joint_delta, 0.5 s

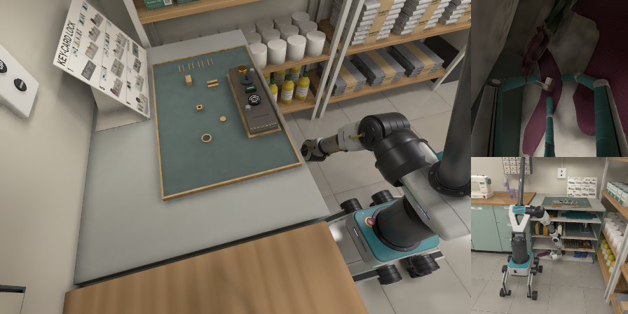R joints 42 33 -81 31 -118 -55 7, 556 -289 88, 88 27 -39, -37 -11 -92, 57, tips 0 -35 199, 30 18 199, -30 18 199. Torso joints 13. Base. Camera 673 123 1466, -7 -53 -84, -97 24 -7

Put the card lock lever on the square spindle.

R517487498486496515508501t500500500i500500500m500500500 B500500500
